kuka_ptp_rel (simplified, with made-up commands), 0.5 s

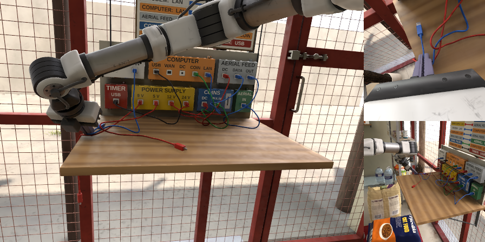R joints 19 83 -111 82 -134 90 122, 862 84 17, 46 -53 -71, -76 -65 0, 3. Torso joints 685. Base. Camera 254 361 231, 65 -71 -26, -72 -69 7

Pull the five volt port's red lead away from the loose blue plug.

PTP_REL {A1 0.41, A2 0.01, A3 0.12, A4 0.47, A5 -0.02, A6 -0.25, A7 0.11}
GRIP(44.5)
